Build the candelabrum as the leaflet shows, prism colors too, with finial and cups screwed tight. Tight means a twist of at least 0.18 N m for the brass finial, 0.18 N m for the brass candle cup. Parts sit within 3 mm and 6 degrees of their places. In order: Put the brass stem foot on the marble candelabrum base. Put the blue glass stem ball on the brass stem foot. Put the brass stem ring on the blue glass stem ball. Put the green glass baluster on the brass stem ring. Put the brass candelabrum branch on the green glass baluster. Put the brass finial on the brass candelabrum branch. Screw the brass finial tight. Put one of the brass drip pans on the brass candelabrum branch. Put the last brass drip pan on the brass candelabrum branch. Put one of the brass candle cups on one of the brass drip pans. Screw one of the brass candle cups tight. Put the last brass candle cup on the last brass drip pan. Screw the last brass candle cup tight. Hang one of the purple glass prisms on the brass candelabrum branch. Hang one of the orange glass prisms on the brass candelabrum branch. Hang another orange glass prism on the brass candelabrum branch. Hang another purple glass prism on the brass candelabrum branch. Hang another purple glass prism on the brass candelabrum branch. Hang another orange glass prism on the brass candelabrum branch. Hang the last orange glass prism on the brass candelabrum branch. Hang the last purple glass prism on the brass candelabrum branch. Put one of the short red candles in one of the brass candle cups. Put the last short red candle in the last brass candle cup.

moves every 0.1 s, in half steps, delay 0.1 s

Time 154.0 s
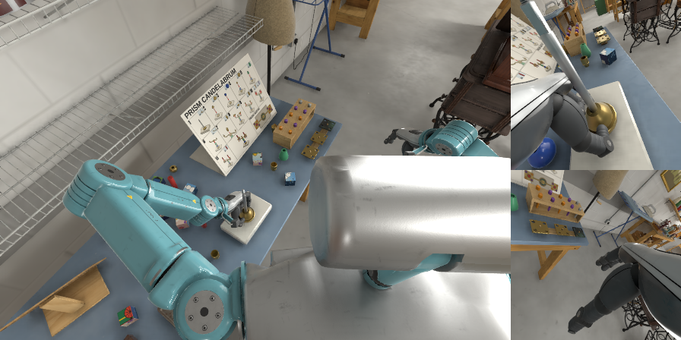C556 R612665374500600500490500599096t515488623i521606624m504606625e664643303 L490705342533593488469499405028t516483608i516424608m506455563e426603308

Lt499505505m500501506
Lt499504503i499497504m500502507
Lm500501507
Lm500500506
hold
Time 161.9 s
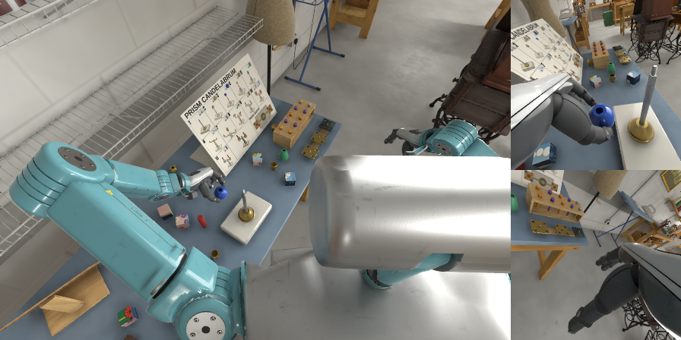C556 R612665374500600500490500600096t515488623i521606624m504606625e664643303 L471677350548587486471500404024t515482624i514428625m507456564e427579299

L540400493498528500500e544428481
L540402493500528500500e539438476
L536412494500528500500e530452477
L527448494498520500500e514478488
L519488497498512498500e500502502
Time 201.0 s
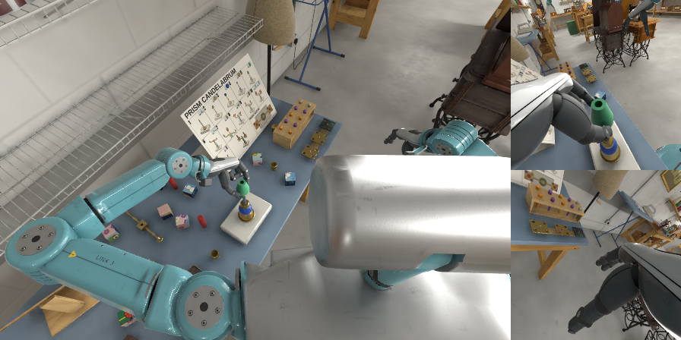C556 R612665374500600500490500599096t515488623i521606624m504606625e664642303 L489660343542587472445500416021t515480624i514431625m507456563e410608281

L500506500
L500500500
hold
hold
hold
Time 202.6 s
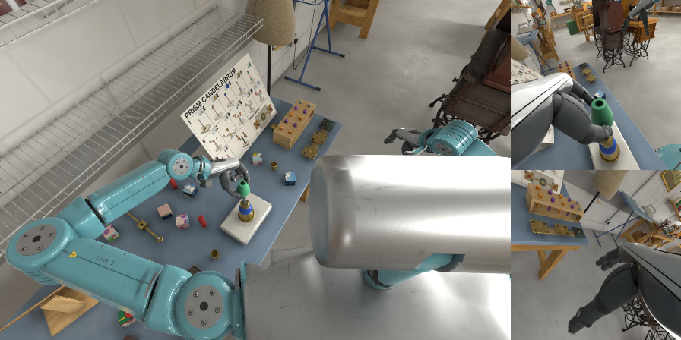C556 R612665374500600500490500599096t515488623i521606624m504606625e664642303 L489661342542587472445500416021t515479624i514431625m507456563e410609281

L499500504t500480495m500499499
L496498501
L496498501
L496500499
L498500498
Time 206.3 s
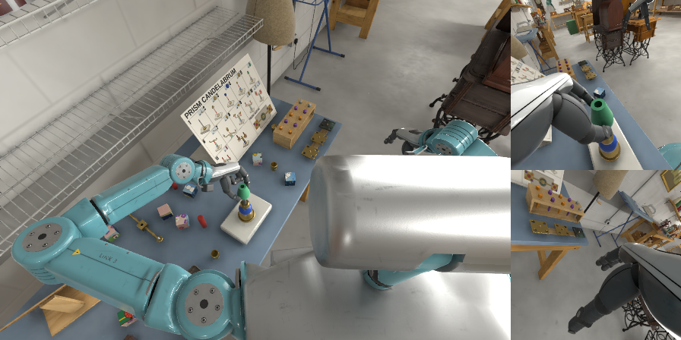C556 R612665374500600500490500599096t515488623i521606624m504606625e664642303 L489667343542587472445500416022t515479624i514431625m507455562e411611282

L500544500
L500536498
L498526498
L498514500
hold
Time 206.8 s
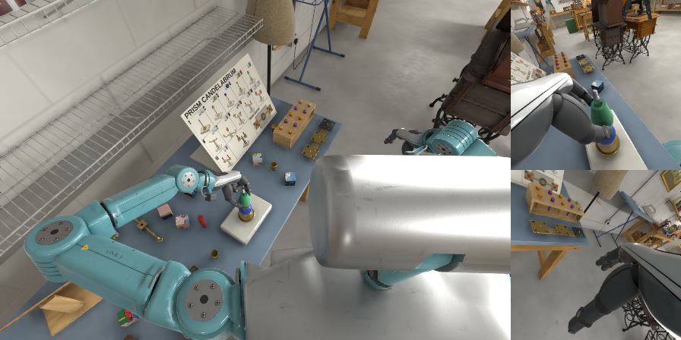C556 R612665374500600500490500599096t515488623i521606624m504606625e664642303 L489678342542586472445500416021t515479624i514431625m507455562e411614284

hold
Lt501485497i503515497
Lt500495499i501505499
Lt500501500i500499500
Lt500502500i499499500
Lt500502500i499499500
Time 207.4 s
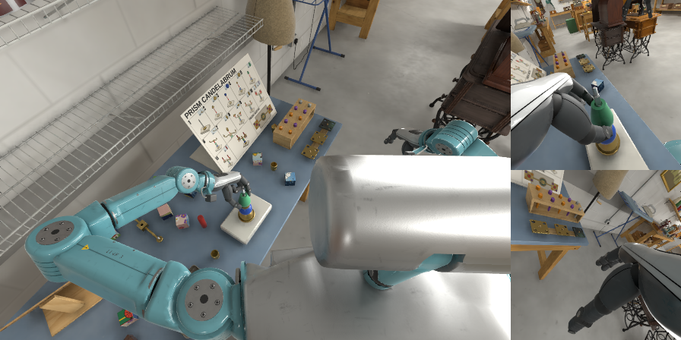C556 R612665374500600500490500599096t515488623i521606624m504606625e664642303 L489678342542587472445500416024t515481624i515429625m507455562e411614284

Lt500502500i500498500
Lt500505500i500494500m500501502
Lt500506500i501491500m500501506
Lt500504500i500493500
Lm499500506
Li500499500m499500506
hold
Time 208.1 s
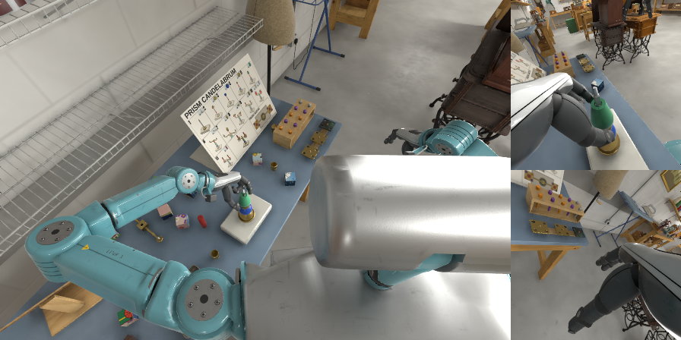C556 R612665374500600500490500599096t515488623i521606624m504606625e664642303 L489679342542587472445500416034t515487624i515420625m507456568e411615284

Lm500501504
hold
L500496502m500500501
L493484507
L486470512
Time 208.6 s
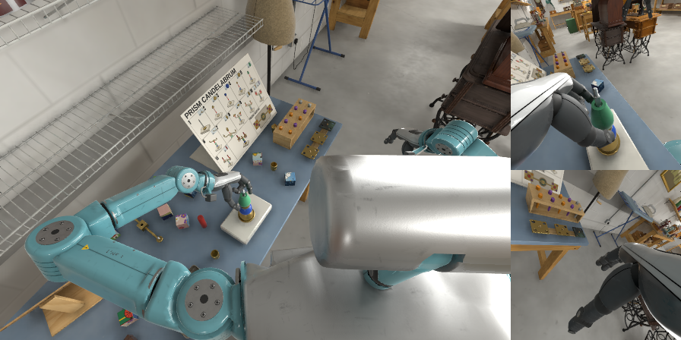C556 R612665374500600500490500599096t515488623i521606624m504606625e664642303 L489678343542587472445500416034t515487624i515420625m506457574e411614284

L479456515e495480491
L475450516
L477456514
L484468509
L493482505
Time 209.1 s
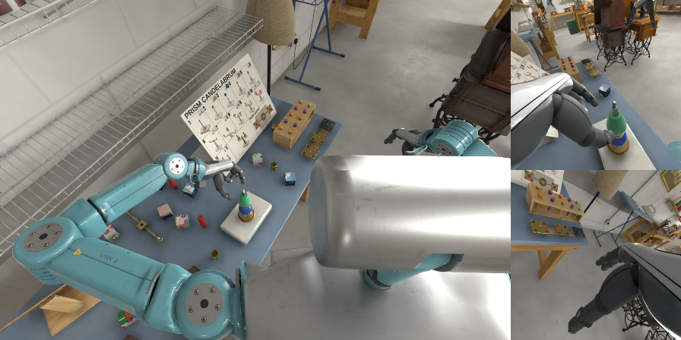C556 R612665374500600500490500600096t515488623i521606624m504606625e664643303 L483667346542587472445500416034t515487624i515420625m506456574e411611282

hold
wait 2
Li501499500m500500501
Lt500506501i502492501m500499512
Lt500515501i505487501m499490532
Lt500521499i505479499m499461547
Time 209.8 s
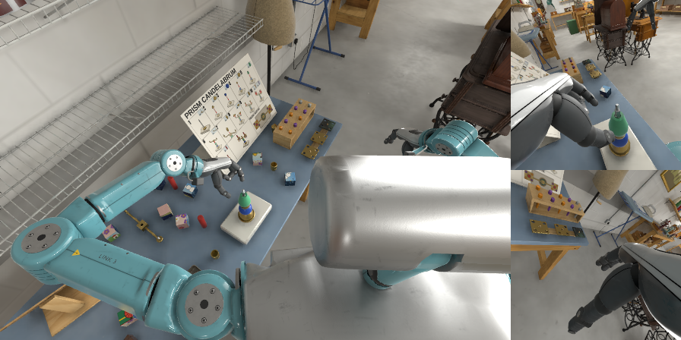C556 R612665374500600500490500599096t515488623i521606624m504606625e664643303 L483666347542587472445500416036t515488625i516418626m506457577e411610281

Lt501519498i506485499m501441538
Li505490498m501454519
Li503495499m501473502
Lm501488499
hold
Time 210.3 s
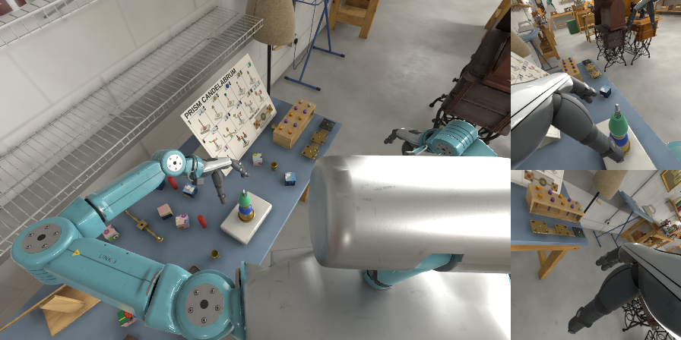C556 R612665374500600500490500599096t515488623i521606624m504606625e664643303 L483666347542587472445500416096t516512623i523398625m506401625e411610281

hold
hold
hold
hold
Le499508496
Le500520498
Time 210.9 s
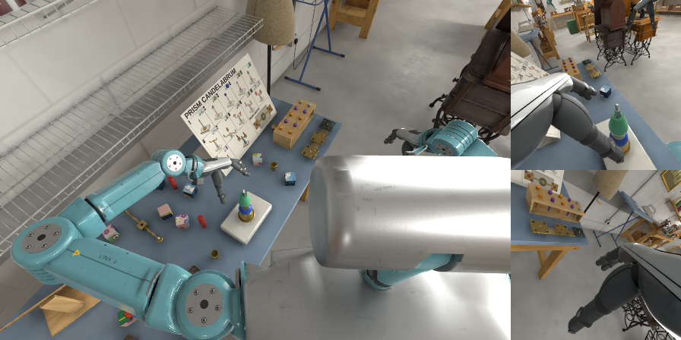C556 R612665374500600500490500599096t515488623i521606624m504606625e664643303 L483666347542587472445500416096t516512623i523395625m507394625e411610281

Le499526494
Le499528494
Le501530494
Le501528494
Le503528496
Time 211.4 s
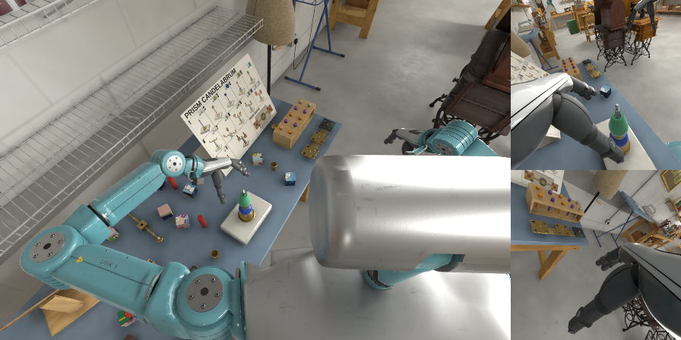C556 R612665374500600500490500599096t515488623i521606624m504606625e664642303 L483666347542587472445500416096t516512623i523395625m507394625e410617280

Le503530496
Le503532494
Le505532497
Le507534497
Le509538497
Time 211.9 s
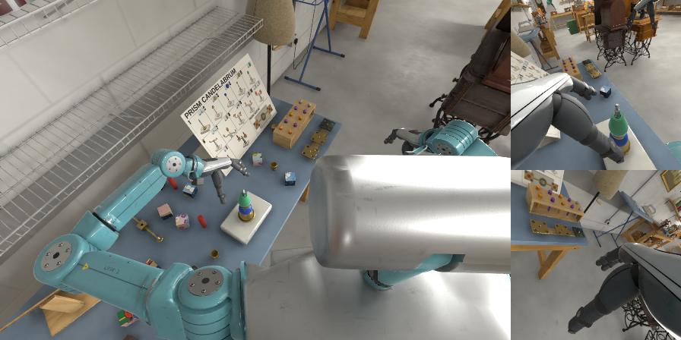C556 R612665374500600500490500599096t515488623i521606624m504606625e664642303 L483666347542587472445500416096t516512623i523395625m507394625e411625279

Le511540498
L500500500e512544498
Le516548499
Le520554499
Le526558502
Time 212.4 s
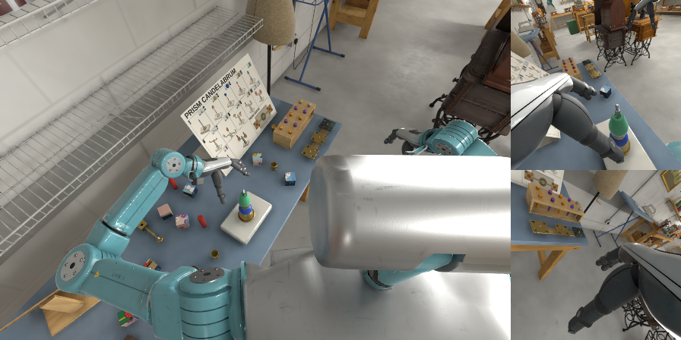C556 R612665374500600500490500599096t515488623i521606624m504606625e664642303 L483666347542586472445500416096t516512623i523395625m507394625e414636278

Le526552502
hold
L500500500
hold
hold
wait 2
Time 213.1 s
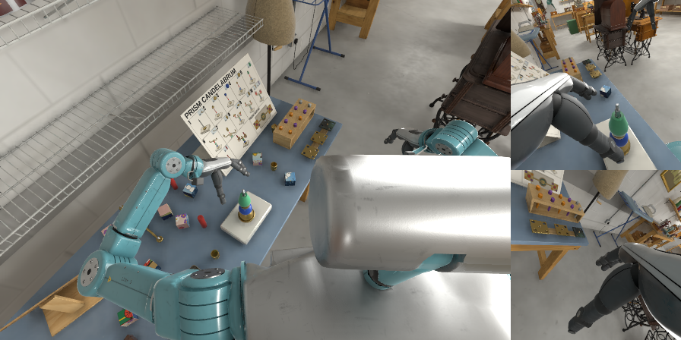C556 R612665374500600500490500599096t515488623i521606624m504606625e664642303 L483666347542587472445500416096t516512623i523395625m507394625e419645279

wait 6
L478506496504500503500t500493501i500503500m500504500
L452514494505502507500t500488501i500509500m500509500
L427522490506502511500t499485501i500511500m500513500
L413526487508502512500t499487500i501508499m500513500
L405528486510500514500t500488500i501509499m500513500
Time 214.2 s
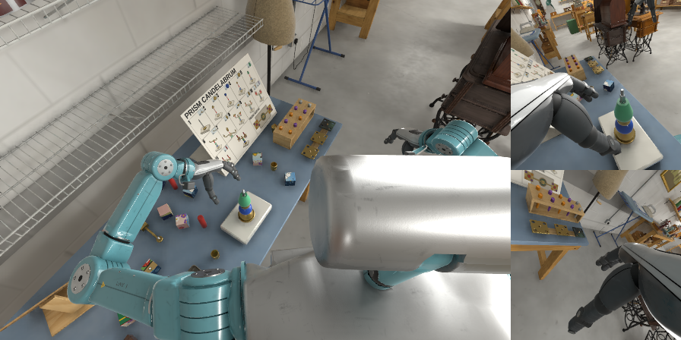C556 R612665374500600500490500599096t515488623i521606624m504606625e664642303 L474668346538589475445500417082t516501624i523405626m507402625e416642274

L403530488510500514500t500487500i500512500m500512500
L403530488510502514500t500493500i500513500m500512500
L403530486508502514500t500495500i500506500m500505500
L403528486508502515500t500497500i500505500m500505500
L403528488509502516500i500503500m500503500e494482473
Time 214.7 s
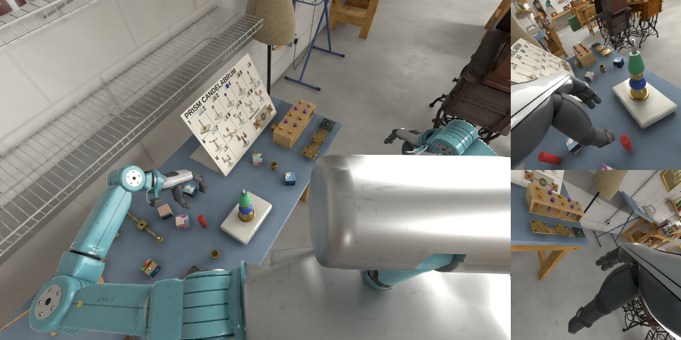C556 R612665374500600500490500599096t515488623i521606624m504606625e664642303 L448676342527595482444501417051t515486624i524420625m507420625e411632261

L403530488510502514500t500499500i500502500m500502500
L403530486508500514500t500492499i500505500m500505500
L403530486508500515500t500498500i500501500m500501500
L403530486509502516500t500492499i500504500m500504500
L403530486509502516500t500503500i500498500m500499500
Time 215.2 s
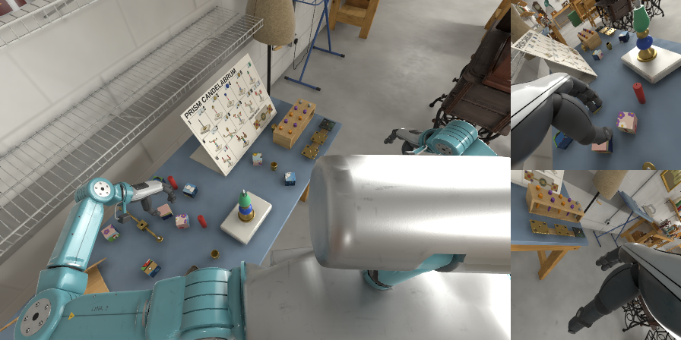C556 R612665374500600500490500599096t515488623i521606624m504606625e664642303 L422684339514598490443500418040t515480624i524425625m507425625e410631255

L405530486510502514500
L409532489510502514500i500498500
L417538490508500514500m500499500
L442540492506500511500
L470538497
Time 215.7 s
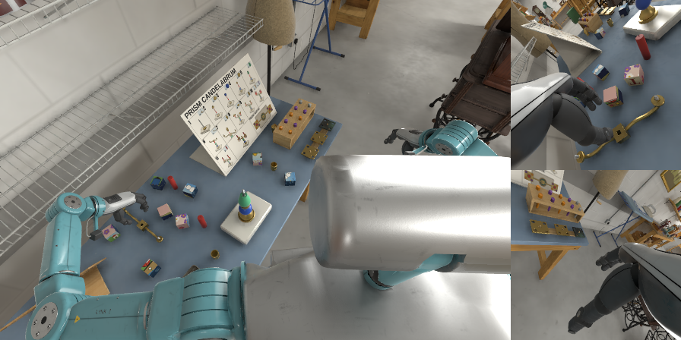C556 R612665374500600500490500599096t515488623i521606624m504606625e664642303 L397693335503600499442501419044t515483624i524423625m507424625e412635256

L488524500
hold
hold
hold
L508518499
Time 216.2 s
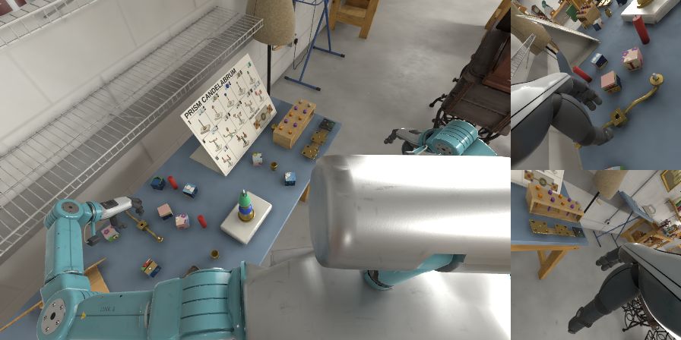C556 R612665374500600500490500599096t515488623i521606624m504606625e664642303 L393698335500600500442500419044t515483624i524423625m507423625e413638258

L516536499
L519548497e506518499
L512548498
L506544499
L504536501
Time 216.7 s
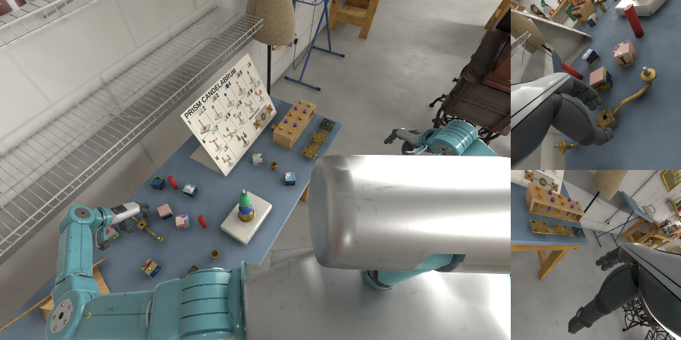C556 R612665374500600500490500599096t515488623i521606624m504606625e664642303 L396708334500600500442500419044t515483624i524423625m507423625e414642258

L502522500
hold
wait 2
Lt500495500i500505500m500505500
hold
hold
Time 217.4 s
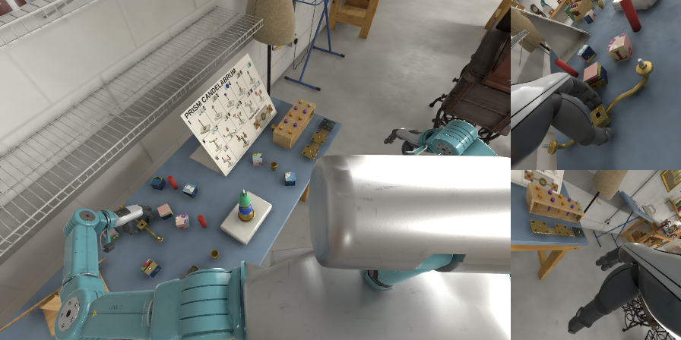C556 R612665374500600500490500599096t515488623i521606624m504606625e664642303 L397712334500600500442500419043t515482624i524424625m507424625e416645259

Lt500496500i500505500m500505500
hold
Lt500497500i500504500m500504500
Lt500497500i500505500m500505500
Lt500497500
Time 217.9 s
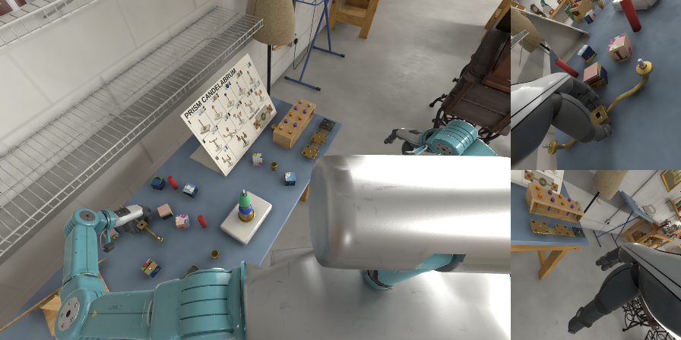C556 R612665374500600500490500599096t515488623i521606624m504606625e664642303 L397711334500600500442500419030t515476624i524432625m507432625e416645259

Lt500496500i500499500m500499500
Li500502499m500502499
Lt501487497i499507498m499506498
Lt502479493i498512497m499512496
Lt502476491i498513496m499512495
Lt502475491i498513496m500513495
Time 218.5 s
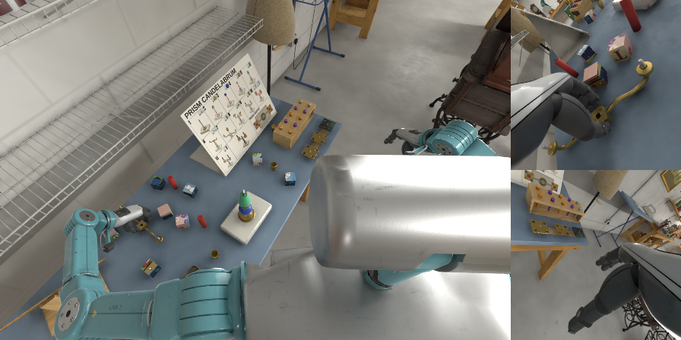C556 R612665374500600500490500599096t515488623i521606624m504606625e664642303 L397712334500600500442500419023t516473624i523435625m506435625e416645259

L500486500t502476492
L504462503
L514436515500510500500
L531418532500524500500
L543412546500534500500
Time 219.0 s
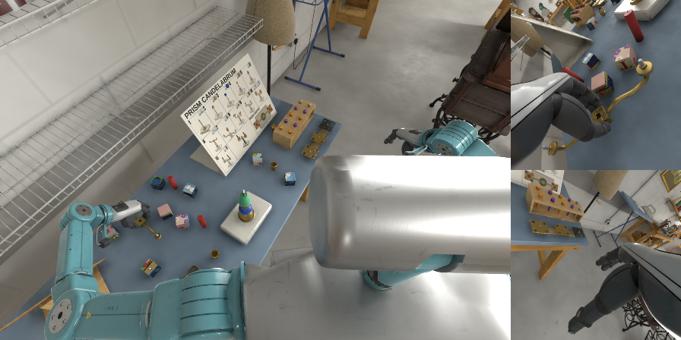C556 R612665374500600500490500599096t515488623i521606624m504606625e664642303 L399703336500600500438500422022t516473624i523435625m507435625e414641258

L550412553500536500500
L552414551500538500500
L554416550500538500500
L559418548500538498500
L565422546500538498500
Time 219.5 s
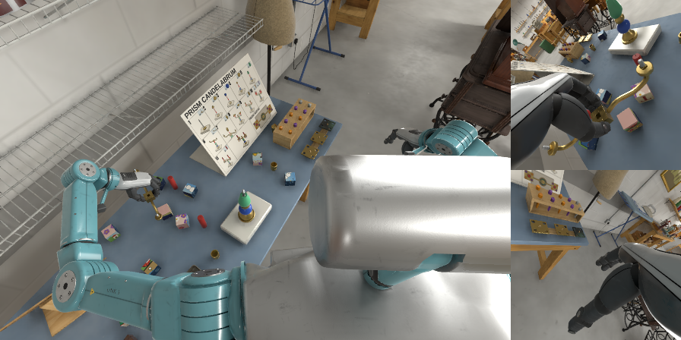C556 R612665374500600500490500600096t515488623i521606624m504606625e664642303 L412680349500600500415500447022t516473624i523435625m507435625e414638272

L573428539500538500500
L579432534500538500500
L586438529500538500500
L593444526500538500500e524484561
L598450521500538500500e518472552
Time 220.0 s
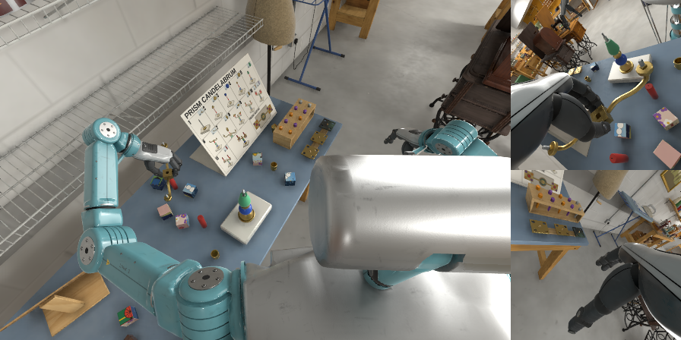C556 R612665374500600500490500600096t515488623i521606624m504606625e664642303 L432663359500600500402500479022t516473624i523435625m507435625e419636290

L599454513500538498500e517470545
L599462505500538498500e517472541
L597468500500538498500e518472540
L599472492500538498500e522478538
L602476483500536498500e523482534
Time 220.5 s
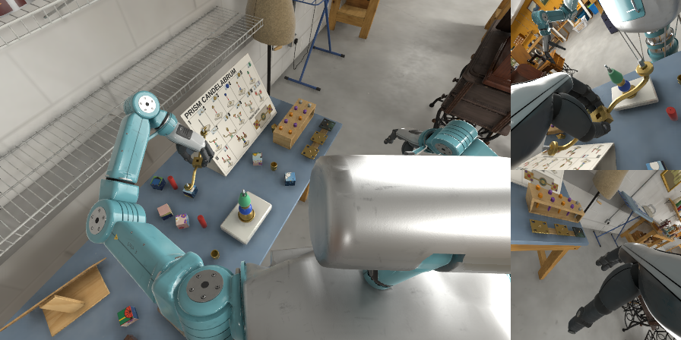C556 R612665374500600500490500600096t515488623i521606624m504606625e664642303 L458653361500600500401500514022t516473624i523435625m507435625e424629303

L604482471500536500500e523490530
L604490459498536500500e527502531
L599498456498536498500e530510529
L591502457500536498500e526500527
L571514463500530498500e521500520
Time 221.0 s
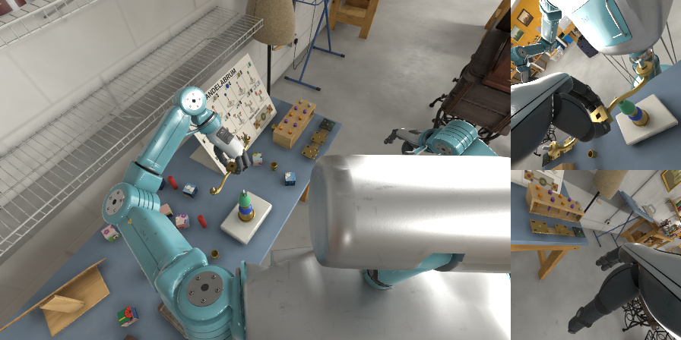C556 R612665375500600500490500600096t515488623i521606624m504606625e664642303 L485650353500600500411500546022t516473624i523435625m507435625e430627311

L545528475e513510508
L520528487498504500500e504514499
L505516497
hold
L500498500500500498500
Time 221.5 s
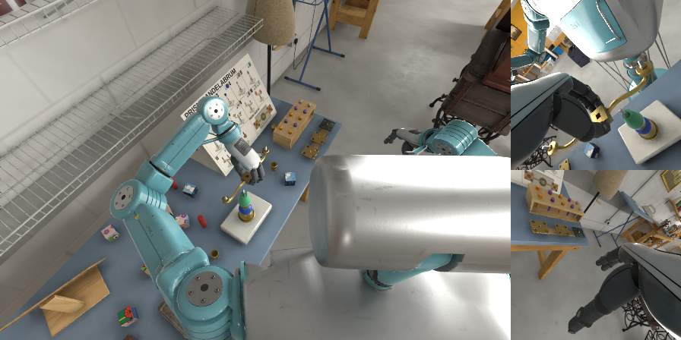C556 R612665374500600500490500599096t515488623i521606624m504606625e664642303 L493655348500600500416500555022t516473624i523435625m507435625e433629313

L500498500
hold
L498500498
L491500482
L483502469500502500500
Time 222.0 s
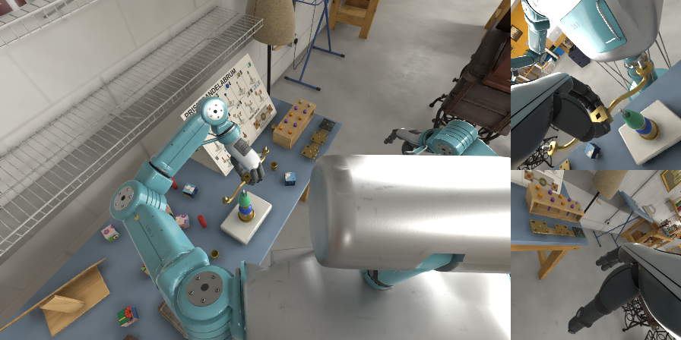C556 R612665374500600500490500600096t515488623i521606624m504606625e664642303 L493655348500600500416500555022t515473624i523435625m507435625e433629313

L481508468
L486514475
L494516487
L499516496
L500510500
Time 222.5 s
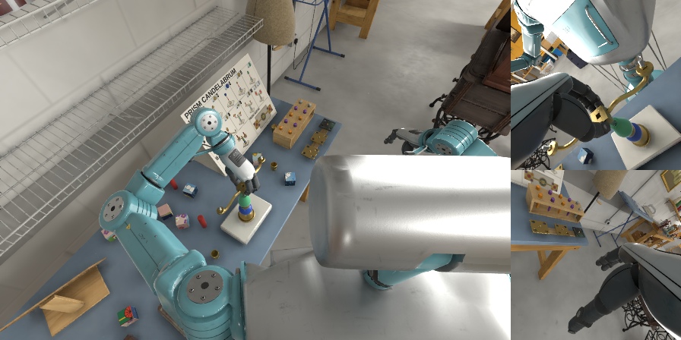C556 R612665374500600500490500599096t515488623i521606624m504606625e664642303 L490658342500600500417500556022t516473624i523435625m507435625e428631308

hold
L500500500
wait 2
L500502500
L500506500
L500508500
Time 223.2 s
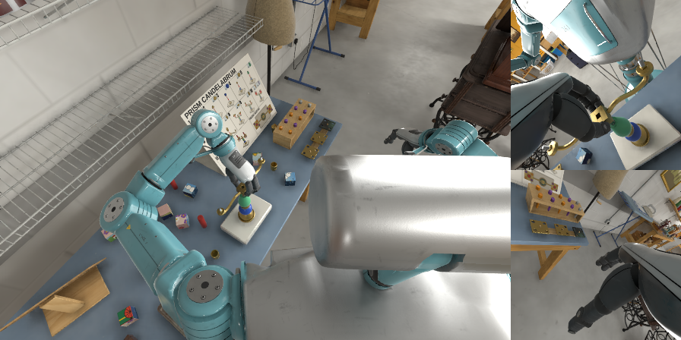C556 R612665374500600500490500599096t515488623i521606624m504606625e664642303 L490660342500600500417500556022t516473624i523435625m507435625e428632307

L500508500
L500508500
L500506500t501476492i499512497
hold
L500502500
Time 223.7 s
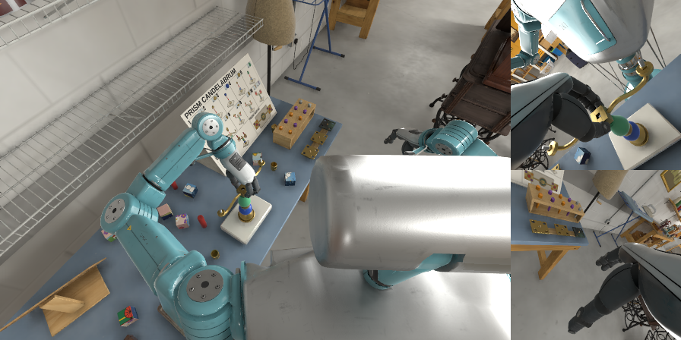C556 R612665374500600500490500599096t515488623i521606624m504606625e664642303 L490662342500600500417500556022t515473624i523435625m507435625e428633307

L500502500
L500504500
hold
L500502500
L500504500
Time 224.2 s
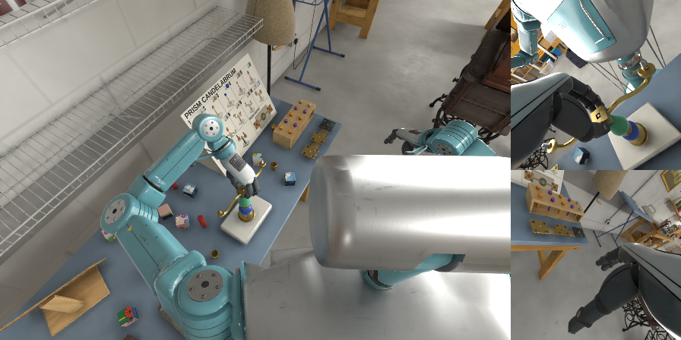C556 R612665374500600500490500599096t515488623i521606624m504606625e664642303 L490663342500600500417500556022t515473624i524435625m507435625e428633307

L500506500
L500508500
L500508500500496500500
L500508500500494500500
L498508500500494500500
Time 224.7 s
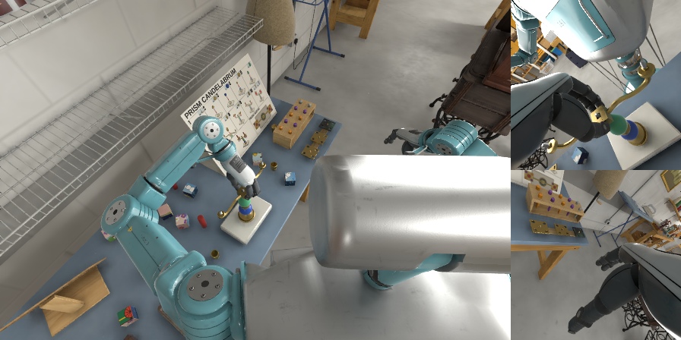C556 R612665374500600500490500599096t515488623i521606624m504606625e664642303 L490665342500600500416501555022t515473624i524436625m507435625e428634306

L500506500
L500504500
L500502500
L500498500
hold
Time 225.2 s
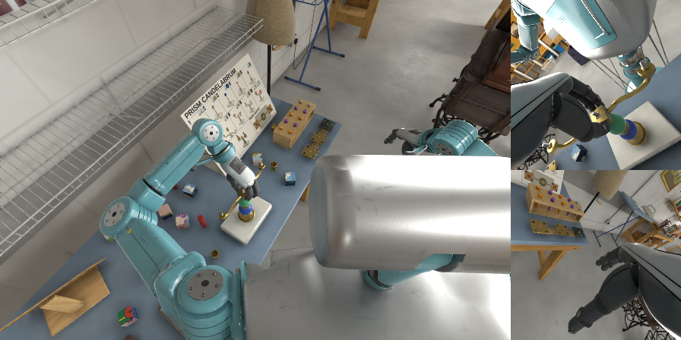C556 R612665374500600500490500599096t515488623i521606624m504606625e664642303 L490666342501600500415501552022t515473624i524436625m507435625e428635305

hold
Lt503476492m498513495
hold
hold
hold
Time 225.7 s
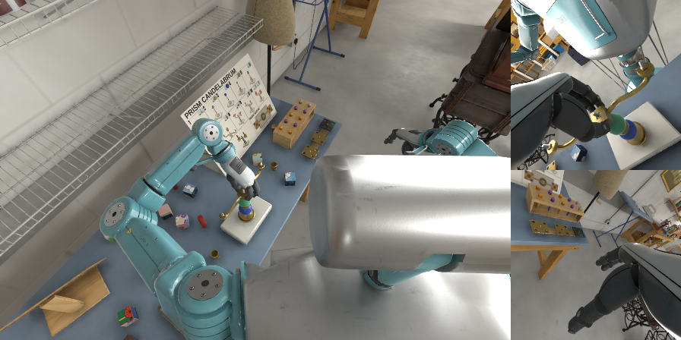C556 R612665374500600500490500599096t515488623i521606624m504606625e664642303 L490666342500600500415501553022t515473624i524435625m506435625e428635305

L500500500502496500500
L500500500502494500500
hold
hold
hold
L500500500500502500500
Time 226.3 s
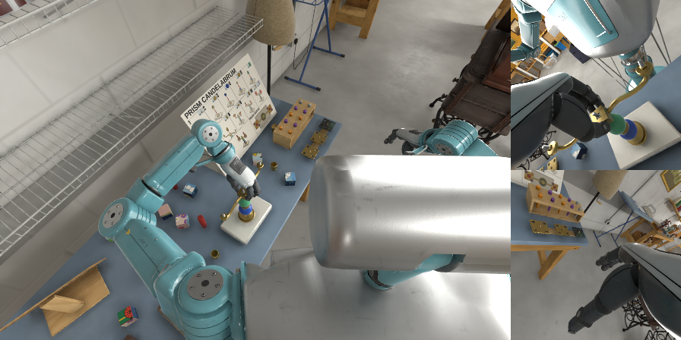C556 R612665374500600500490500599096t515488623i521606624m504606625e664642303 L490666342500600500414500550022t515473624i524435625m506435625e427635304

hold
hold
L500500500500502502500
L500500500500504502500
hold
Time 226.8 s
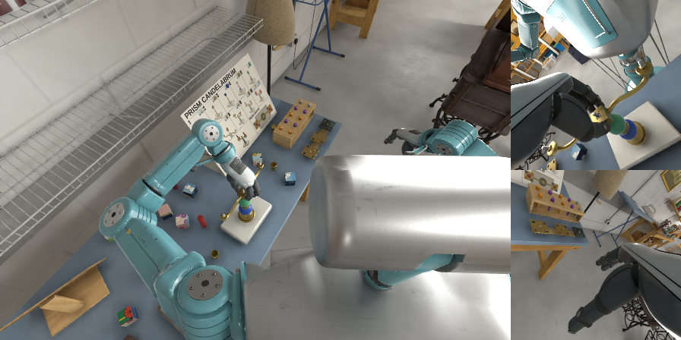C556 R612665374500600500490500599096t515488623i521606624m504606625e664642303 L490666342500600500414500552022t515473624i524435625m505435625e427634305

hold
Lt502482494i499509497m500509496
Lt500494499i500503499m500503499
Lt500501500i500499500m500499500
Lt500501500i500499500m500499500
Lt500501500i500498500m500498500
